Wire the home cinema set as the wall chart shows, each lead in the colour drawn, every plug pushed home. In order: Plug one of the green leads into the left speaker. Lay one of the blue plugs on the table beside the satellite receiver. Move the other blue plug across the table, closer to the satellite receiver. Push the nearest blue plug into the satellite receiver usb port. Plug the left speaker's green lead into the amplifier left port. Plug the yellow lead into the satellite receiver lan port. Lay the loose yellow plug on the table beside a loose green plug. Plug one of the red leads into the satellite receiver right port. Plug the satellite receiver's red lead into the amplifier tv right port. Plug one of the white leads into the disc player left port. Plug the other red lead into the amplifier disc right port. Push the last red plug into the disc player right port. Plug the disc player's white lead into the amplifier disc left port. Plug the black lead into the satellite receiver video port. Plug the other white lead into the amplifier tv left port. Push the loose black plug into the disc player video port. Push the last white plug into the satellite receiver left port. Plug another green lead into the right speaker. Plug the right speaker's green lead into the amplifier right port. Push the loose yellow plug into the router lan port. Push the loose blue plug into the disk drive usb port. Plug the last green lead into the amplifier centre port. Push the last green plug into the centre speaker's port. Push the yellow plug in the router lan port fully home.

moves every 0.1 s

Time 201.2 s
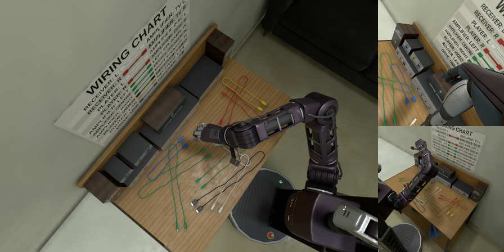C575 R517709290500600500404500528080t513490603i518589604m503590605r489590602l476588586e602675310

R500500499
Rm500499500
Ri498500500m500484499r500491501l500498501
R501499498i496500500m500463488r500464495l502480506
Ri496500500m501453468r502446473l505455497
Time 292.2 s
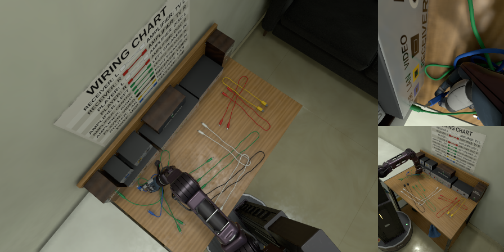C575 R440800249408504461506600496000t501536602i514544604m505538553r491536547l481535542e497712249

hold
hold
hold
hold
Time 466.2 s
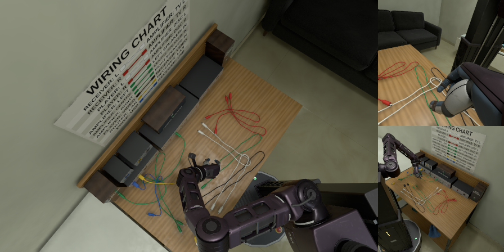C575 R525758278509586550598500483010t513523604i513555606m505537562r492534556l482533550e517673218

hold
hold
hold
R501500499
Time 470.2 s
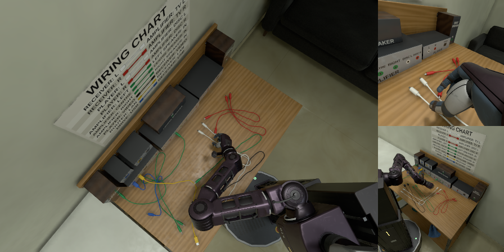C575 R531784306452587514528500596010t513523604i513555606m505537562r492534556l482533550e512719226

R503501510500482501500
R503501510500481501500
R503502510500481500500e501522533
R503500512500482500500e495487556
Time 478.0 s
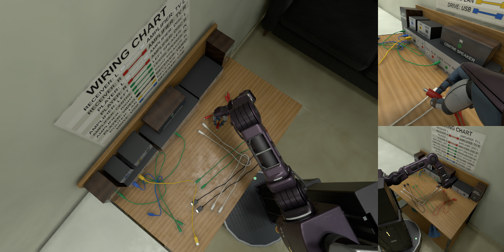C575 R535779324492587451401500517003t514528604i513549606m506538553r491536547l482535543e548690307

Rl500499501 B514508501
B527516501
B539522501
B546526502
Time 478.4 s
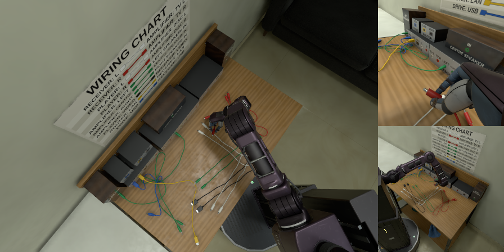C575 R528779315491587451401500517003t514528604i513549606m506538554r491536547l481535544e540689297

B548527502
B545526502
B538522502
B526515501
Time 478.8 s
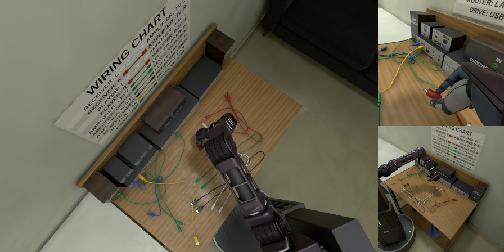C575 R512779296492587451401500516003t514528604i513549606m506538554r491536547l481534544e526690279

B513507500
hold
hold
hold
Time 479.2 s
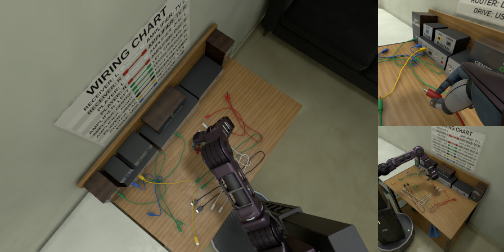C575 R511779294492587451401500516003t514528604i513549606m506538554r491536547l481534544e523690276

hold
hold
hold
hold
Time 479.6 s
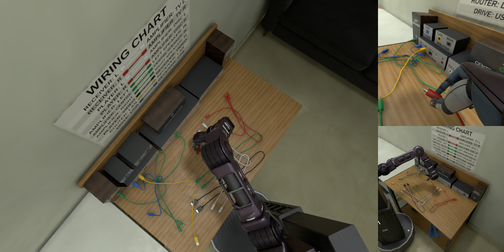C575 R511779293492587451401500516003t514528604i513549606m506538554r491536547l481534544e523690276

hold
hold
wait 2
R499499499500501500500
R494496500500503500500
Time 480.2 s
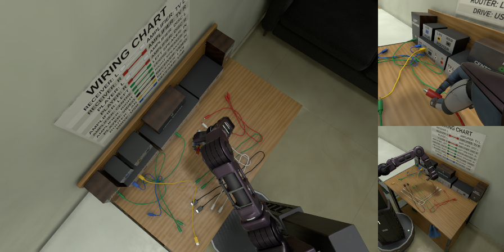C575 R510779293491587451402500518003t514528604i513549606m506538554r491536547l481534544e523690276

R485491501500507500500
R476485502500512500500e488489487
R469481501501517500500t499509497i501492497r500500501e482486481
R464480497501521500500e480481475
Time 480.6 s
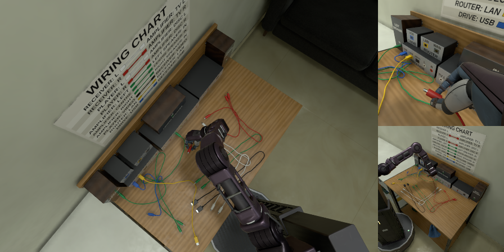C575 R499772295482587454407500537003t513528604i513549606m506538554r491536548l481534544e519685271

R463480492500524500500e479479470
R466482486500526500500i502490497e479479465
R471486482500527501500t501510497i502488497r500500499l501500499e479481462
R477491481500528501500t502512496i502487496m500500499e479486461
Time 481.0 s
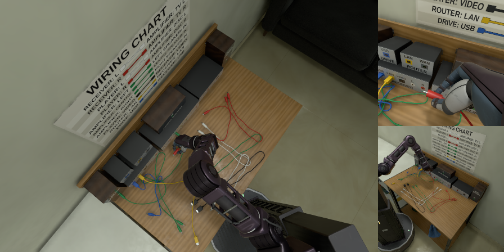C575 R484766289465586464429500570002t512528604i513549606m506538554r491536548l482534544e509676256

R480495484500529500500t502514496i502485495l500501499e480490460
R483497487500530500500t502512496i502487495e481495459
R487499488500531500500t502508498i502492497
R492503486500531500500t502510497i502490497
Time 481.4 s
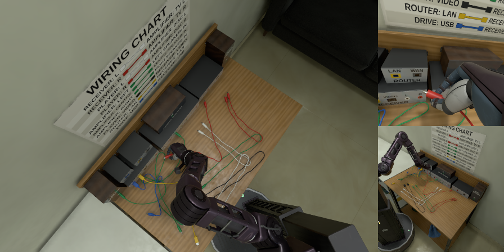C575 R477765284453587483467500594003t512528604i514549606m506538553r491536547l481535543e501673238

R498506484501530500500t502512496i502489496
R504509481501529500500t502508497i501492497
R509511478500528500500e487515453
R514513477500527500500t502510497i501490497e491516457
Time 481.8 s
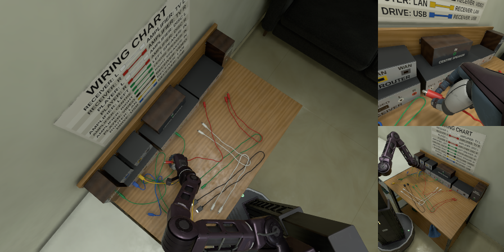C575 R479770276450587504509500600003t513528604i514549606m506538553r491536547l481535543e494677217

R518514477500524500500t502509497
R520514478500522500500t502510497i501489496
R519513479500519500500t502512496i502487495
R519512482500516500500t502514496i502485495e500515472
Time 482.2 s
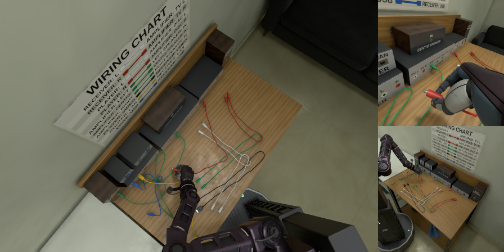C575 R487776268454586519539500592002t513529604i514549606m506538553r491536547l481535543e492685199

R517510485500513499500t502515495i502484494e501512479
R513507489500510500500t503517494i503483493e501509484
R508504493500506500500e501507490
R504501496500503500500t502514495i502485494r500500499e501503496
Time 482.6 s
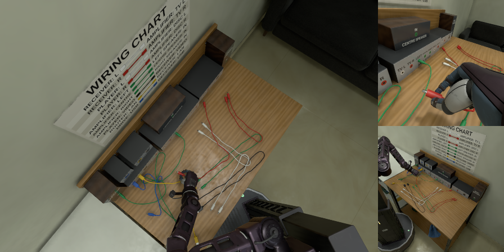C575 R492779264457586525551500586002t513529604i515549606m506538553r491536547l481535543e492690192

Rt502512496i501487495
Rt502508498i501492498
R501500500r500500501
Rt501508498m500500501
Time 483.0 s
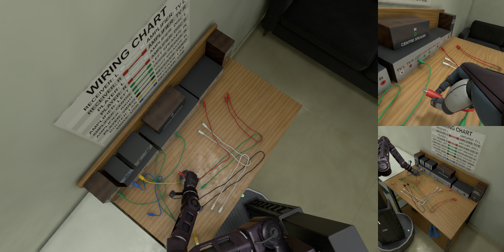C575 R492779264457586525551500586002t513529604i513550606m506538553r492536547l481535543e492690191

R501502500i501491497l501499501
R501510500
R499519501
R492528507
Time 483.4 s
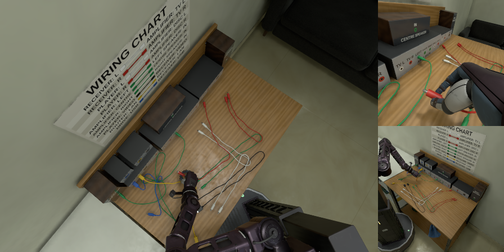C575 R491785265457586525551500586003t513528604i513549606m506538554r492536548l482534544e491694192

R483531514
R472526522t501509497i501491497
R464518528500500499500t502511496i502489496
R462512529t502512496i502487496m500500499r500500499l500501499
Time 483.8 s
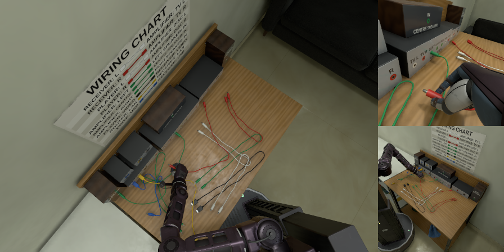C575 R478796275458587525551500586002t513529604i513549606m506538554r492536548l482534544e488708197

R464509527t502514495i503486495
R471507521t502515495i503484494
R480505515t502517494i503482493
R491501508
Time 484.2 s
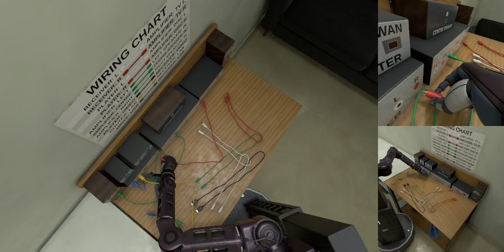C575 R467799284458587525551500586002t513529604i515549606m506538553r492536547l482535543e487717203

Rt502512496i501487495
R500499499t502507498i499491497
hold
Ri500491497m500500501r500500501l500499501
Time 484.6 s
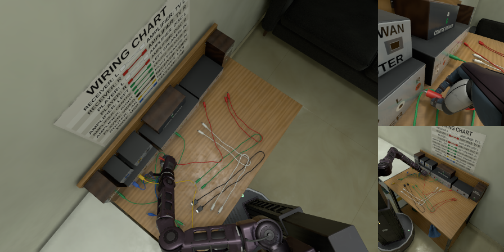C575 R466799284458587525551500586003t513528604i514549606m506538553r492536547l482535543e487717203

hold
hold
R502498500
hold
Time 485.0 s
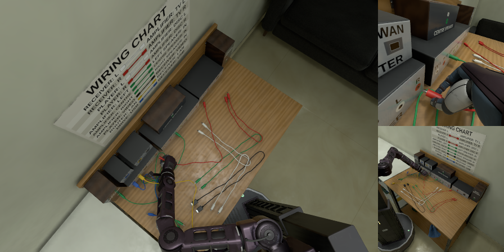C575 R467799284458587525551500586003t513528604i513549606m506538554r492536548l481534544e487717203

hold
R501499500500501500500
R499499501499504499500t501509497
R497499501498506497500i501490497
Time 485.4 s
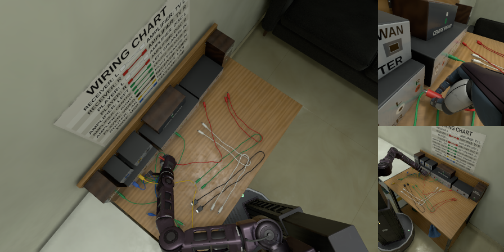C575 R466799284460588526554500584003t513528604i513549606m506538554r492536548l481534544e487718203

R496499501497508496500m500500499r500500499
R496499502497508497500t502510497e501512501
R496499502499505498500e501510501
R497500501i502489496l500501499e500505503
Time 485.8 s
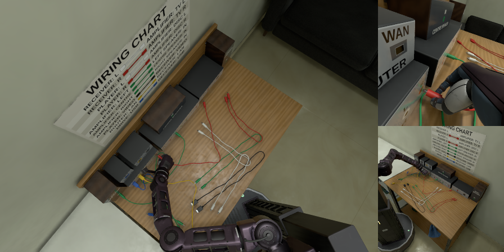C575 R464799285466590527561500579002t514528604i513549606m506538553r492536547l481534544e487721203

R498499501500501500500i502490496e500504502
R498499501500503500500
R497499501500504500500i501491497
R497499502500503501500
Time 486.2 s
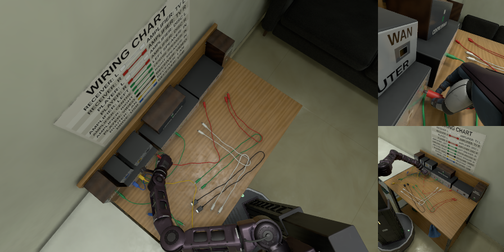C575 R463799286467590528565500576002t512529604i513549606m506538553r492536547l481535543e488724203

R498499502500502501500t503511496i502488496
Rt504513496i503486495
Rt504514495i503484494
Rt505516494i503482493
